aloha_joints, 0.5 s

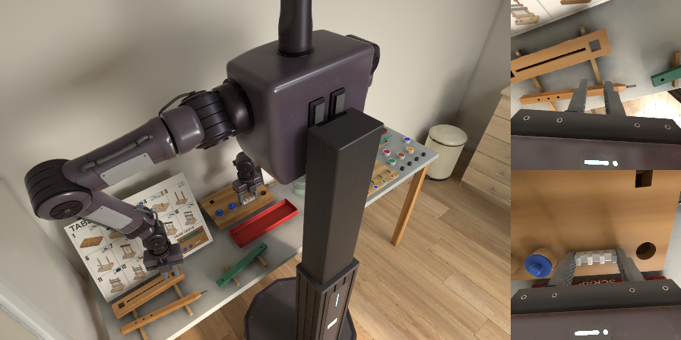R joints 3 6 -41 74 -17 -71 -122, 358 -15 811, 3 0 -100, -1 -100 0, 59. L joints 51 84 -120 109 -22 -21 79, 189 401 875, 0 0 -100, -38 -92 0, 24. Torso joints 944. Base. Camera -461 451 1797, 64 -40 -66, -58 -81 -7
[0.886, 1.472, -2.093, 1.900, -0.392, -0.372, 1.381, 0.22, 0.060, 0.107, -0.724, 1.296, -0.302, -1.231, -2.122, 0.54, 0.944, 0.000, 0.000, 0.000]

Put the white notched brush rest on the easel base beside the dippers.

[0.886, 1.474, -2.093, 1.902, -0.391, -0.372, 1.380, 0.22, 0.061, 0.107, -0.725, 1.295, -0.302, -1.231, -2.121, 0.64, 0.944, 0.000, 0.000, 0.000]
